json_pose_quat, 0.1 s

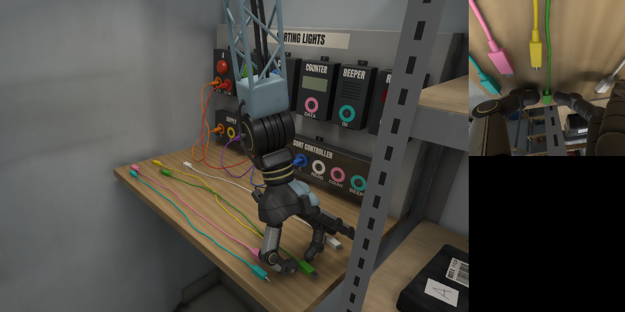R 660 -255 10, 8 -38 -92, 99 -9 12, 22, tips 0 -24 158, 30 123 158, 0 22 160, -30 125 157. Camera 255 -535 447, 57 71 -40, 79 -62 3
{"arm": {"position": [0.660, -0.255, 0.010], "rotation": [0.172, 0.730, 0.654, -0.099], "gripper": 0.022, "thumb": [0.000, -0.024, 0.158], "index": [0.030, 0.123, 0.158], "middle": [0.000, 0.022, 0.160], "ring": [-0.030, 0.125, 0.157]}}

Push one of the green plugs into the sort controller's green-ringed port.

{"arm": {"position": [0.660, -0.255, 0.005], "index": [0.030, 0.125, 0.157]}}
